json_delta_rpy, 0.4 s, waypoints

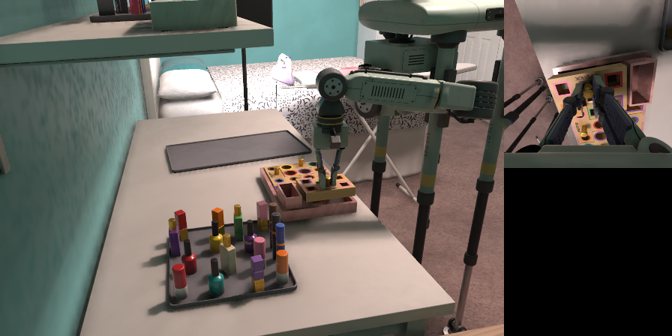R 529 278 890, 0 0 -100, 96 -27 0, 15. Base. Camera 966 1162 1344, -24 -89 -39, -96 27 -4

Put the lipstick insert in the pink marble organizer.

{"arm": {"position": {"x": 5.9, "y": -0.2, "z": -1.3}, "rotation": {"roll": -0.4, "pitch": -0.3, "yaw": -0.5}, "grip": 0.07}}
